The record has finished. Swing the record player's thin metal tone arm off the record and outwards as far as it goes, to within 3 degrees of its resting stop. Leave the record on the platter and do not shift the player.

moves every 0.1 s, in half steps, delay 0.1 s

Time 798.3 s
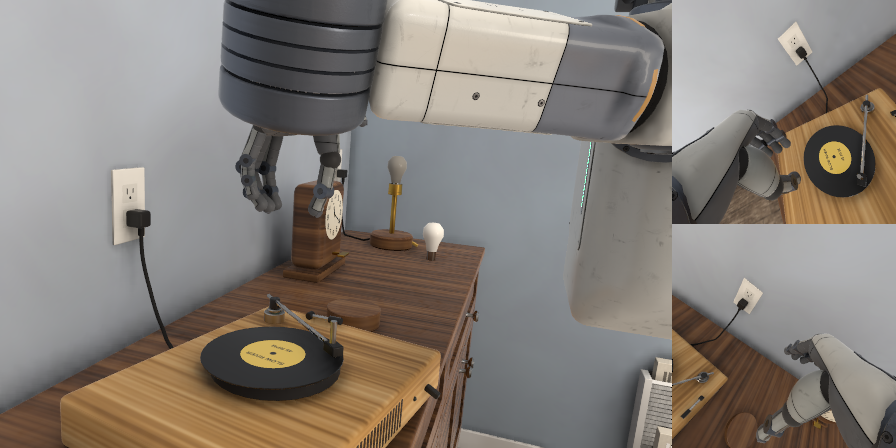C510 R498497469501600500405501533096t515488623i521606624m504606625r487607622l472604602e568482496 L493522399500600500594500466034t515478625i521429625m504429625r488428622l473426609e496488325

Re498502499 L546576536500500500500t500499500i500501500m500501500e488514553
L539582531t500495499i500503499m500502499e494526552
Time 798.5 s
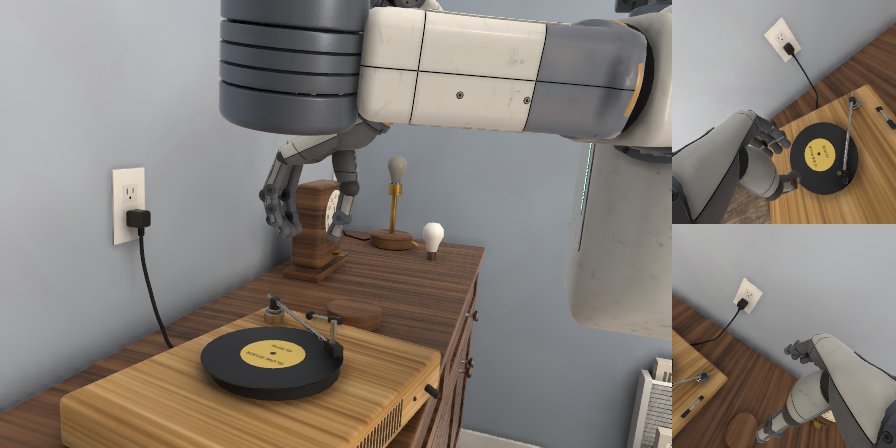C510 R498497469501600500405501533096t515488623i521606624m504606625r487607622l472604602e568482496 L498530403500600500594500466030t515476624i521431625m504430625r488429622l473427609e494489330

L529582525t501492498i500504499m500502499e497540539
L519574515t500501500i500499500m500499500e502542526
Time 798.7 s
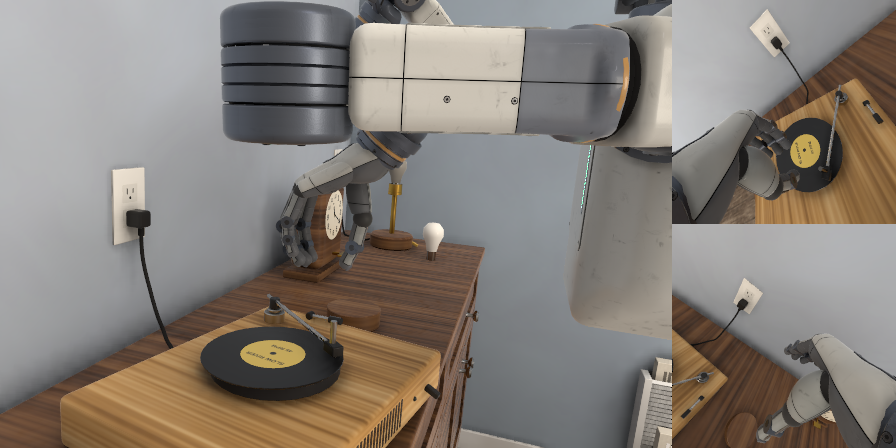C510 R498497469500600500405500533096t515488623i521606624m504606625r487607622l472604602e568482496 L502539406500600500594500466028t515474624i521432625m504431625r488429622l473427609e493491336

L512560508i500497501e503534514
L505544503e502520504
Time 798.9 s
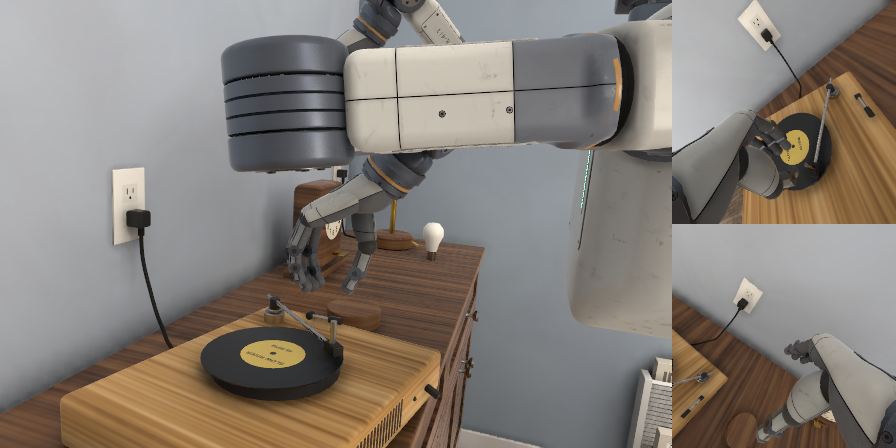C510 R498497469501600500405501533096t515488623i521606624m504606625r487607622l472604602e568482496 L504547407500600500594500466026t516473623i521432625m504431625r488429622l473427609e494496339

L500526500e503514499
hold
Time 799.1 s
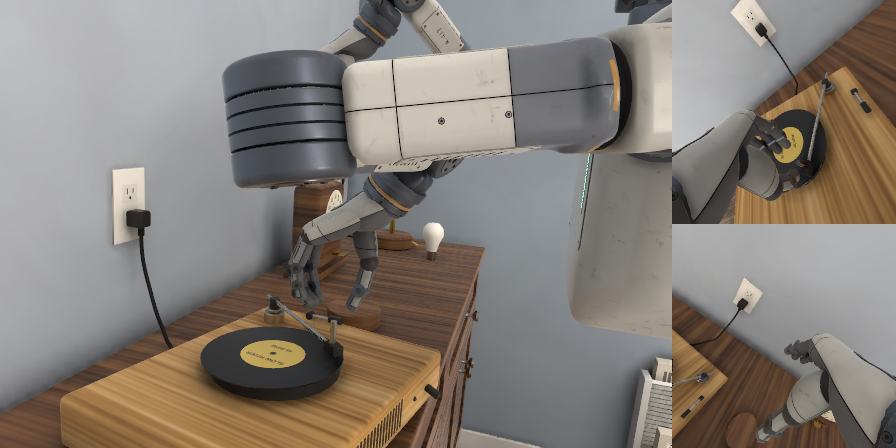C510 R498497469501600500405500533096t515488623i521606624m504606625r487607622l472604602e568482496 L505551408500600500594500466031t515476624i521430625m504430625r488429622l473427609e494498340

hold
hold
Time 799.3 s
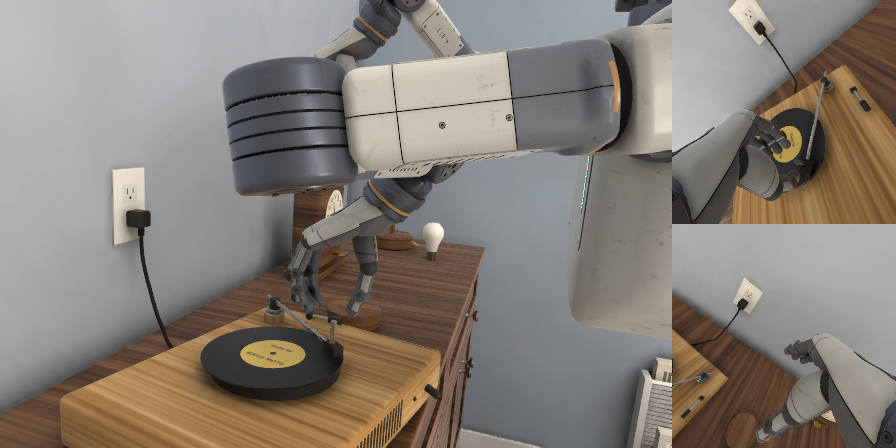C510 R498497469501600500405501533096t515488623i521606624m504606625r487607622l472604602e568482496 L505552408500600500594500466031t515476624i521430625m504430625r488429622l473427609e494499340

L500502500i500501500r500501500
L503512502t500496500i500505500m500504500r500505500l500504500
L508522503r500505500
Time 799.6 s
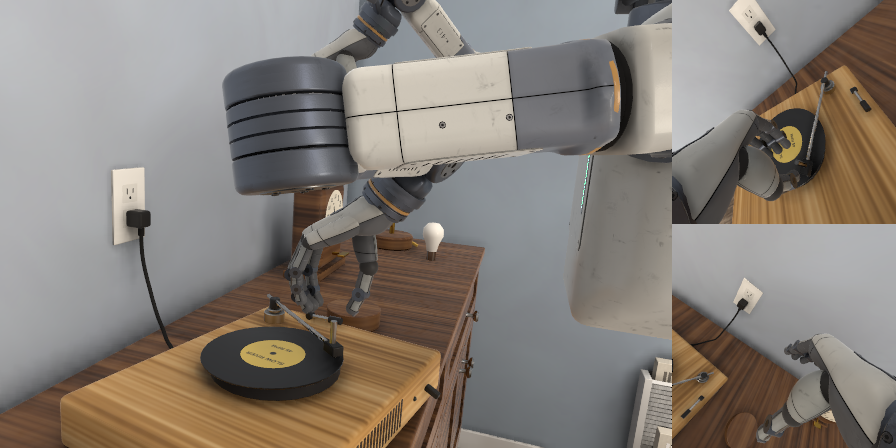C510 R498497469501600500405501533096t515488623i521606624m504606625r487607622l472604602e568482496 L505552408500600500594500466031t515476624i521430625m504430625r488429622l473427609e494499340

L506526502i500505500m500504500r500505500l500505500
L503528502t500497500i500505500m500504500r500505500l500505500
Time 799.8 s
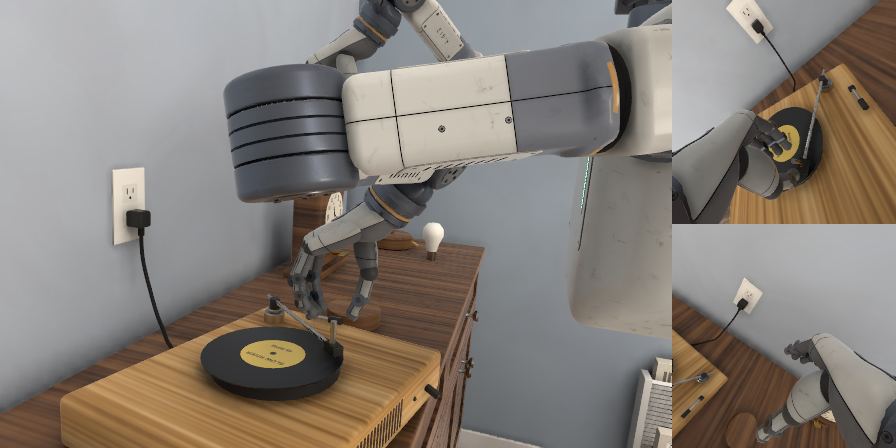C510 R498497469501600500405501533096t515488623i521606624m504606625r487607622l472604602e568482496 L505554408500600500594500466025t515474624i521434625m504432625r488433622l473430609e494501340

L502524501i500505500m500504500r500505500l500505500
L502518501t500497500i500505500m500504500r500505500l500505500
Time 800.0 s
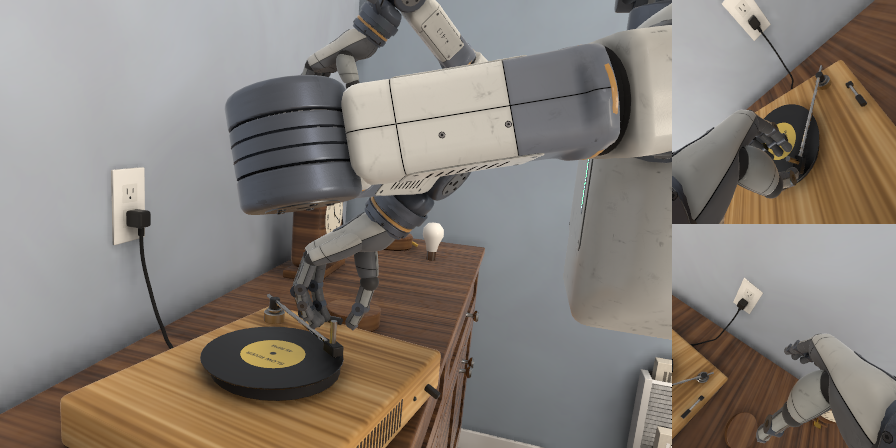C510 R498497469501600500405500533096t515488623i521606624m504606625r487607622l472604602e568482496 L506557408500600500594500466022t515472624i521436625m504435625r488436622l473433609e495503341

Lt500497500i500505500m500504500r500505500l500505500
Lt500497500i500505500m500504500r500505500l500505500
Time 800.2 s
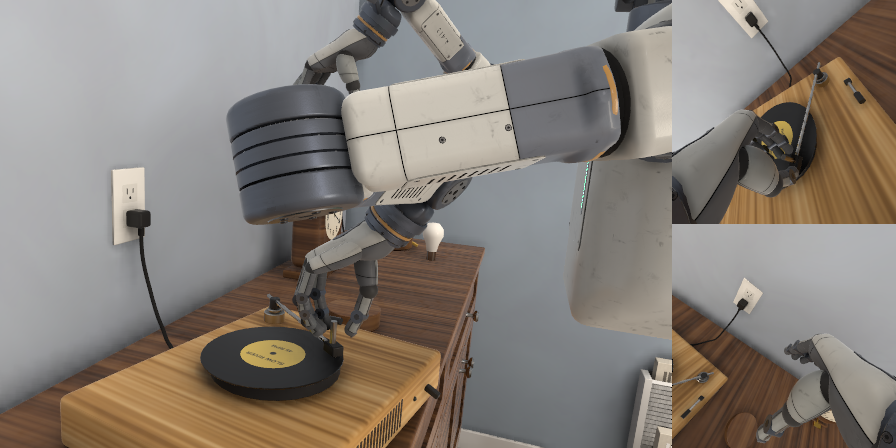C510 R498497469501600500405500533096t515488623i521606624m504606625r487607622l472604602e568482496 L506559408500600500594500466017t515471624i521439625m504437625r488439622l473436609e495504341

L500500500t500497500i500505500m500504500r500505500l500505500
Lt500497500i500506500m500504500r500505500l500505500
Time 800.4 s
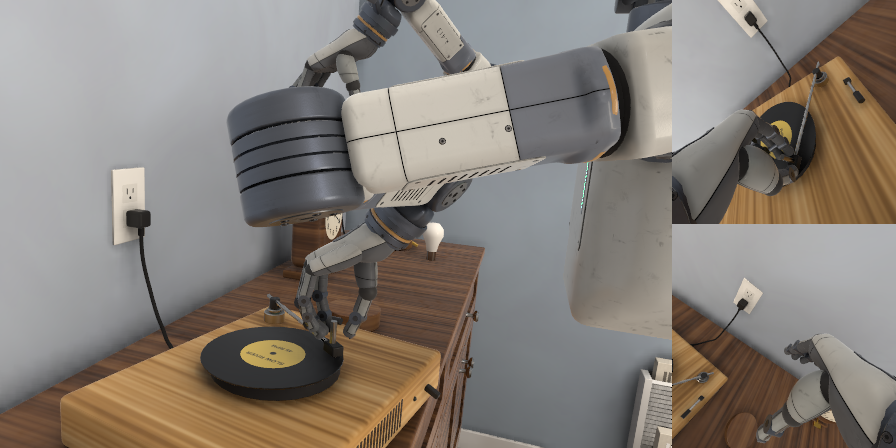C510 R498497469501600500405500533096t515488623i521606624m504606625r487607622l472604602e568482496 L506560408500600500594500466013t515469624i521442626m504440625r488442622l473439609e495504341

Lt500496500i500500499m500504500r500505500l500506500
Lm500505500
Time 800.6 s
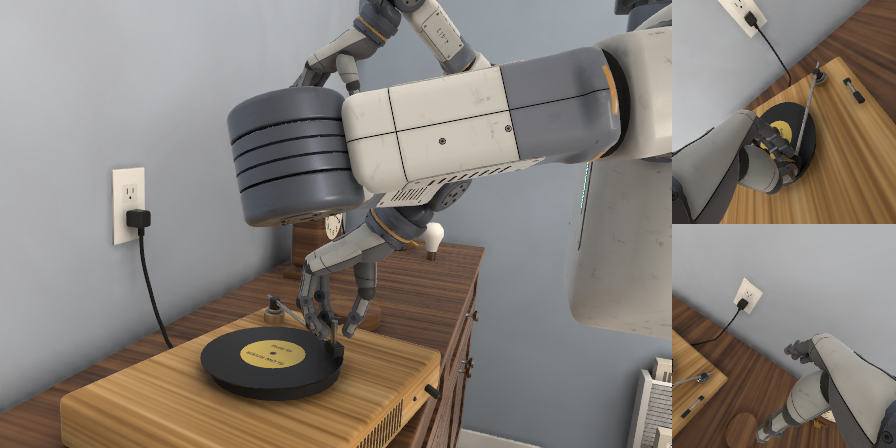C510 R498497469501600500405501533096t515488623i521606624m504606625r487607622l472604602e568482496 L506560408500600500594500466009t515467624i521444626m504442625r488445622l472442609e495504341

Lt499502500i500499499m500505500
Lm500505500
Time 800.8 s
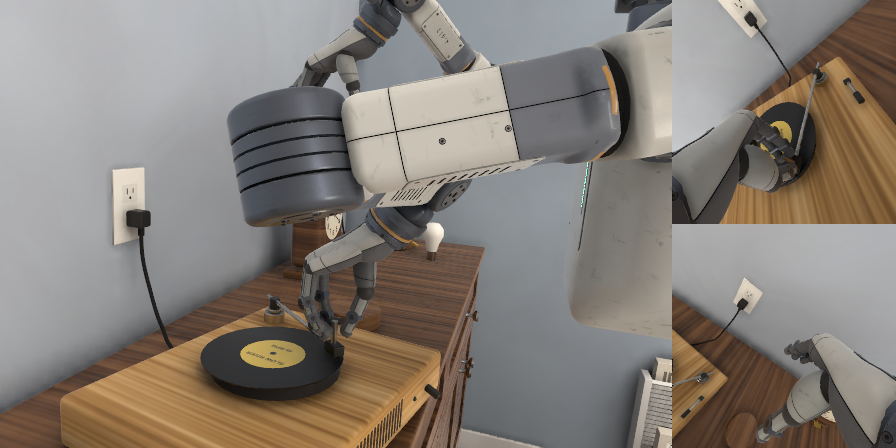C510 R498497469501600500405501533096t515488623i521606624m504606625r487607622l472604602e568482496 L506560408500600500594500466005t516465624i521444625m504445625r488448622l472446609e495504341

Lt500497499i500502499m500499499r500501500l500501500
Lt501492498i500504499m500499499
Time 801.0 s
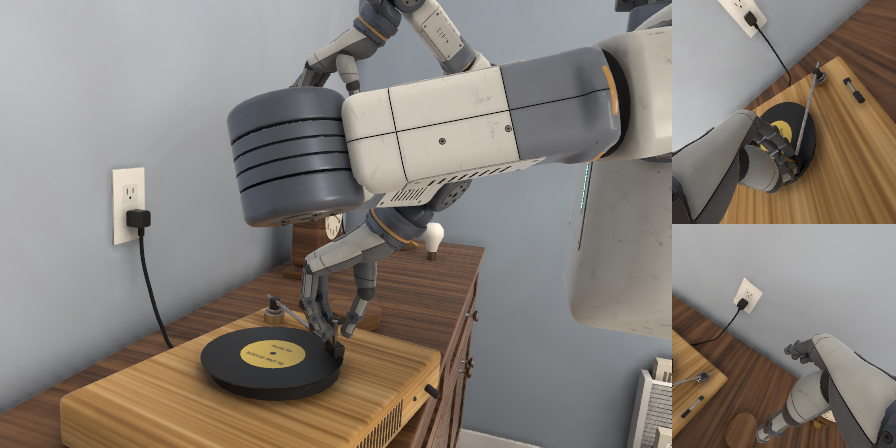C510 R498497469501600500405501533096t515488623i521606624m504606625r487607622l472604602e568482496 L506560408500600500594500466006t515467624i521443625m504448625r488449622l472447609e495504341

hold
hold
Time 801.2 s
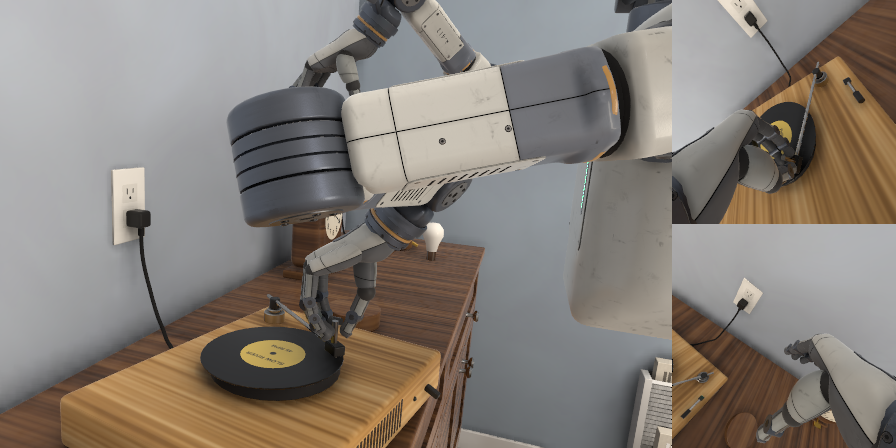C510 R498497469501600500405501533096t515488623i521606624m504606625r487607622l472604602e568482496 L506560408500600500594500466002t515463623i521444625m504447624r488449622l472447609e495504341

L510500507t500499500i499502499m500499500
L520500513t500500501
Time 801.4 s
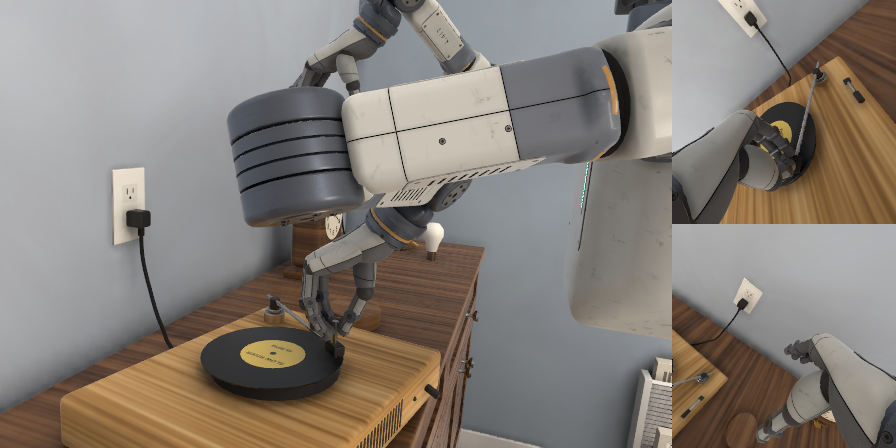C510 R498497469501600500405501533096t515488623i521606624m504606625r487607622l472604602e568482496 L506560408500600500594500466001t516461623i522444625m504447624r488449622l472447609e495504341

L531500521
L539500529t500499500i500502500
